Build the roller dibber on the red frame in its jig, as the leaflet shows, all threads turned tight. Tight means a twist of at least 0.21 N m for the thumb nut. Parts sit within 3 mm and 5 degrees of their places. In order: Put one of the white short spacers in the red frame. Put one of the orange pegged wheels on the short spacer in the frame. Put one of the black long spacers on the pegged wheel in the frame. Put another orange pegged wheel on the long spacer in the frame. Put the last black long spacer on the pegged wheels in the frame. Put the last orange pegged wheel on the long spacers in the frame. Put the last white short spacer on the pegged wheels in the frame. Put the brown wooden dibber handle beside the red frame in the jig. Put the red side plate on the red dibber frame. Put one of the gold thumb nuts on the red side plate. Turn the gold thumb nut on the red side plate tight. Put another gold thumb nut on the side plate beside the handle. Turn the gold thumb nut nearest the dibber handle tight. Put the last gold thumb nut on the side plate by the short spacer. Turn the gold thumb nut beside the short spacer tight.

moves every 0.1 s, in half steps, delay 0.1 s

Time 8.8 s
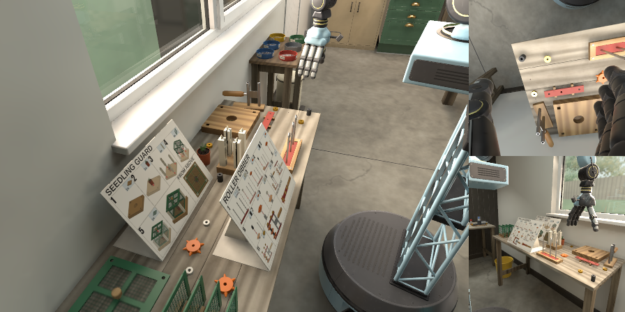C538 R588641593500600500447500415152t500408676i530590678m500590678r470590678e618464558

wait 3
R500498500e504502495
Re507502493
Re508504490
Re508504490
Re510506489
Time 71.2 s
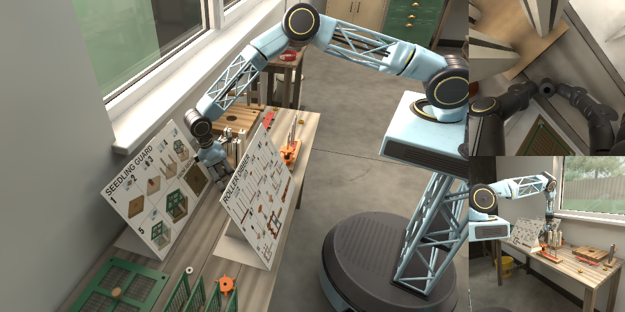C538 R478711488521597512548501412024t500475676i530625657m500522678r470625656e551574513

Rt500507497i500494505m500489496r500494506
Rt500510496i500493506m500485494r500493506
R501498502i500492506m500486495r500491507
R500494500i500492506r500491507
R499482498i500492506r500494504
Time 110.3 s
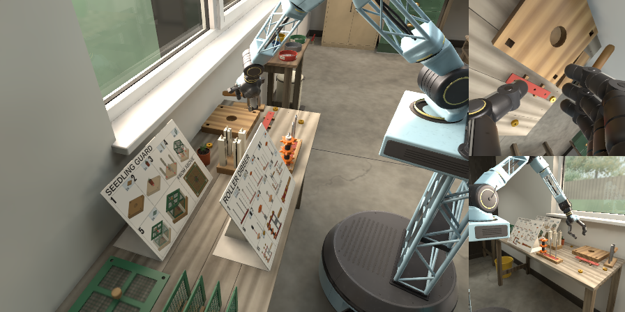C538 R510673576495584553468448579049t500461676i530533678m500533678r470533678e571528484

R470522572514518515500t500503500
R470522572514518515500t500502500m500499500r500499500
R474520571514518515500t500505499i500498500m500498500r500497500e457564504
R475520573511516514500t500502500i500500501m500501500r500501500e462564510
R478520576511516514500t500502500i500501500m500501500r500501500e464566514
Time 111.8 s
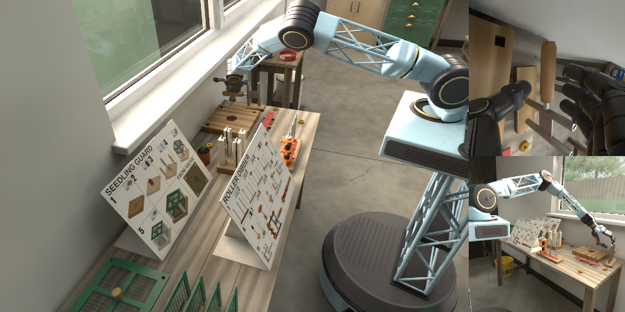C538 R495688633497570572512429570044t500465676i530532678m500532678r470533678e550571504

R499506506
hold
hold
R504512514
R508524528
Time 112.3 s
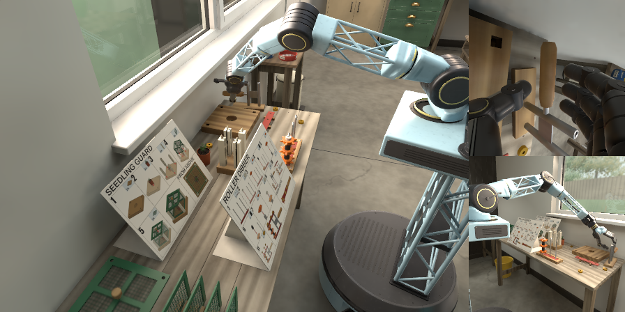C538 R494689635496570572512429570044t500465676i530532678m500532678r470533678e549574506

R509530532
R502524525500500500500
R500520522
R501520521
R500512512500500500500
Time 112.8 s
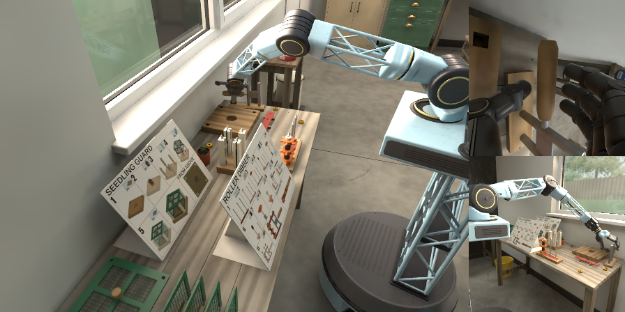C538 R495696642497570572512429570044t500465676i530532678m500532678r470533678e549580513

hold
hold
Rt500502500i500498500m500498500r500498500
Rt500505500i500495500m500495500r500495500
Ri500495500m500495500r500495500
Rt500505500i500495500m500495500r500495500
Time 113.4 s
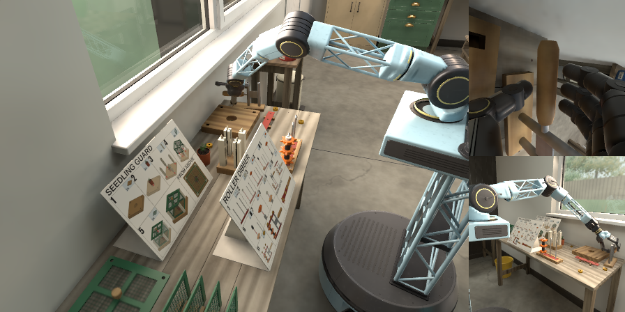C538 R495697643497570572512429570038t500468676i530529678m500529678r470530678e549582514

Rt500505500i500495500m500495500r500495500
Rt500505500i500495500m500495500r500495500
Rt500505500i500495500m500495500r500495500
Rt500499500i500495500m500495500r500495500
Rt500499500i500499500m500499500r500495500
Rt500505499i500498499m500498499r500498499
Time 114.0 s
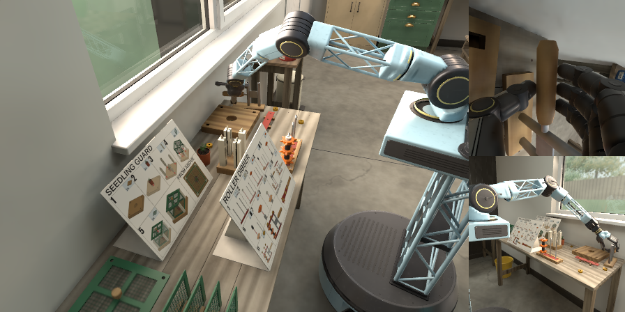C538 R495697643497570572512429569027t500472676i530522678m500523679r470522678e549582514

Rt500514496i500495498m500494498r500496498
Rt500521493i500491497m500490497r500492497
Rt500522491i500489496m500489496r500490496
Ri500488496m500488496r500489496
Rt500521492
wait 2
R500496500
R500494500
R500482500
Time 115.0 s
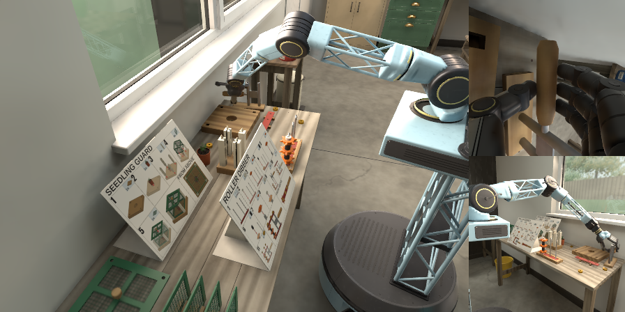C538 R495697643496570572512429569024t500475676i530522678m500522678r470521678e549582514

R500472500
R500464500
R500464500
R500464500
R502466499
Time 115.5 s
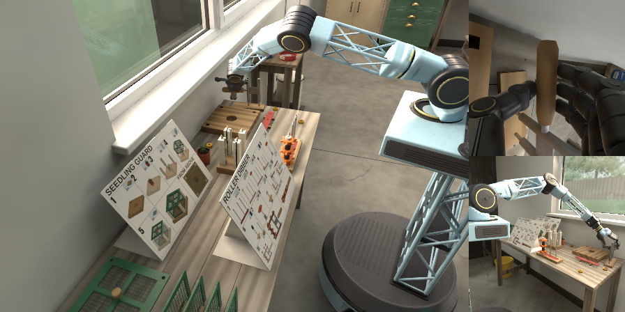C538 R495690643496570572512429569024t500475676i530522678m500522678r470521678e550577514

R510472494
R524482482
R549482466
R570474450499502498500
R583464437499510498500e509438432
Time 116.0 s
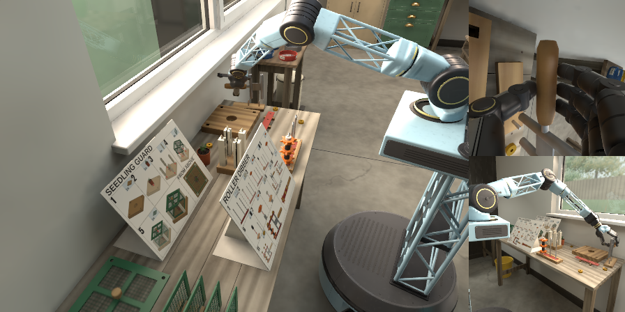C538 R501684639496570572512429570024t500475676i530522678m500522678r470521678e552568509

R585460429500520500500e508442424
R581456422500530500500
R575450421501538497500
R570446420501546497500
R567446419499552498500
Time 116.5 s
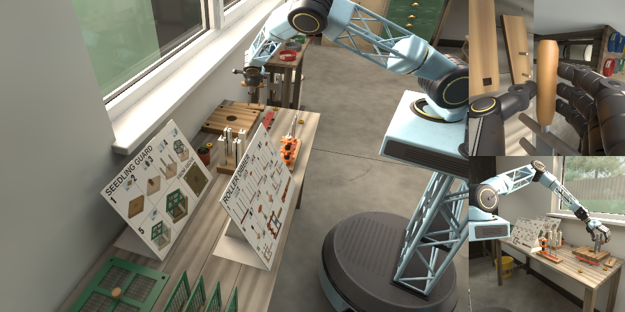C538 R523673621509570571526429566024t500475676i530522678m500522678r470521678e554554488

R566444417500556500500
R564444418502558499500e514476455
R560444416501562497500
R560446416501564497500
R559446414501568497500
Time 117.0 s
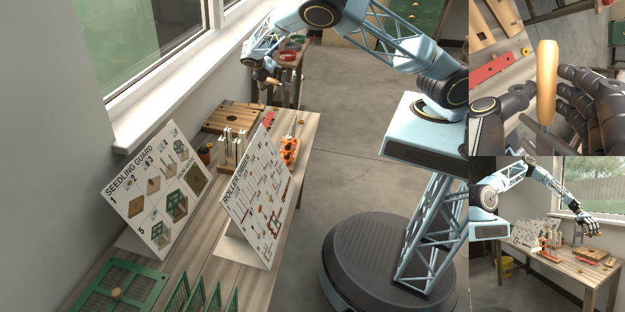C538 R542659599541569559555429544024t500475676i530522678m500522678r470521678e559546474

R559448414499570498500
R559450414499574498500
R559456414500576496500
R554468418500572496500
R549482428499566498500
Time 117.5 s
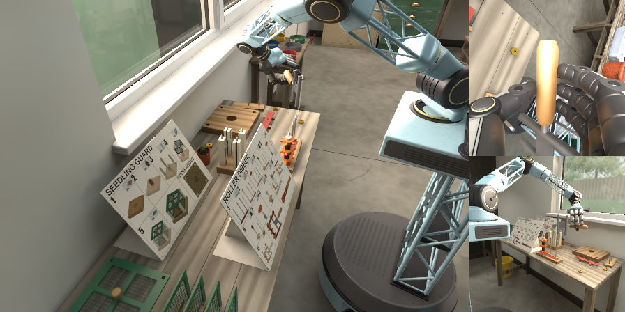C538 R559645576568569524571430502024t500475676i530522678m500522678r470521678e561542470

R536502448499550498500
R522522467498532497500
R510538482498518497500
R503542493
R502528499
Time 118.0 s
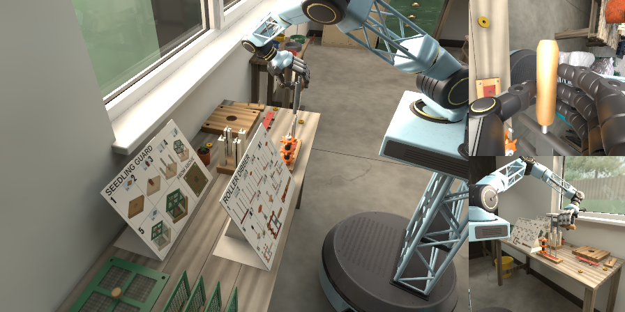C538 R568648563573568498566429475024t500475676i530522678m500522678r470521678e559544472

hold
hold
hold
R499510503498500501500
R499520503
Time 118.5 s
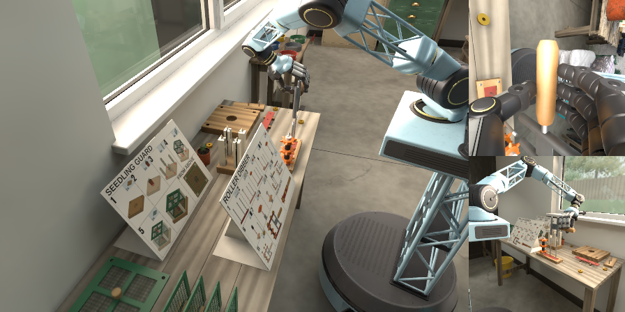C538 R568652562573568497565429475024t500475676i530522678m500522678r470521678e558547473

R499524503498500501500
R500520500
R500516500
R501516502
R501518502
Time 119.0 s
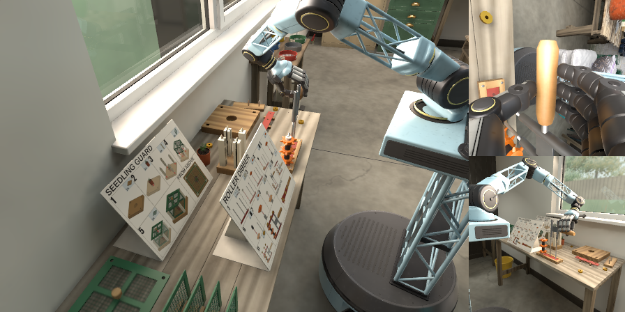C538 R568657563573568496566429475024t500475676i530522678m500522678r470521678e556550475

R501516502
R500514500
R499512498501500502500
hold
hold
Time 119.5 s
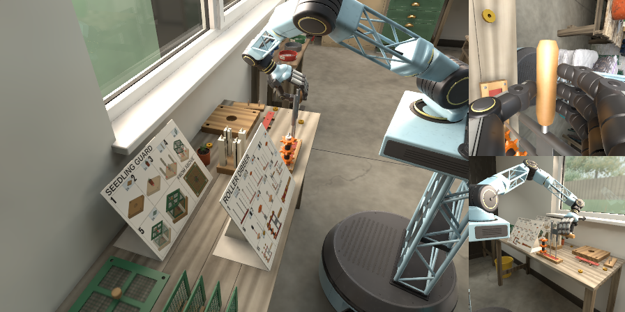C538 R568661563573569496566429475024t500475676i530522678m500522678r470521678e555552475

R500498500
hold
R500502500
R500514500
R500530500
R500540500
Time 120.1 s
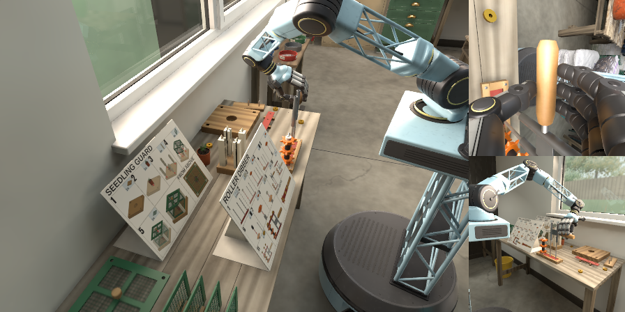C538 R568663563572569496566429475024t500475676i530522678m500522678r470521678e555553475

R500546500
R500556500
R500568500
R500574500
R500574500
